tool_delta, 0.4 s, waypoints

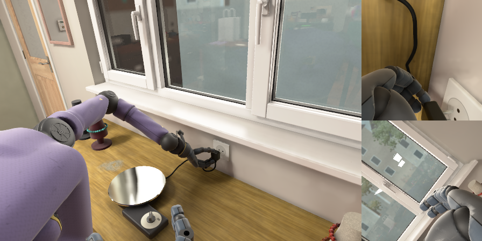R -72 243 200, -29 -9 95, 96 4 29, 83, tips 17 -11 104, 26 92 107, 7 92 107. L 83 583 834, 99 6 9, 6 -100 -2, 34, tips 18 -10 106, 26 -60 107, 7 -60 107. Camera 697, -4 43 90, 100 8 0

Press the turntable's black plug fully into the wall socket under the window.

R500500500500500500500 L506501507500499501485t504470493i500519493m500511496
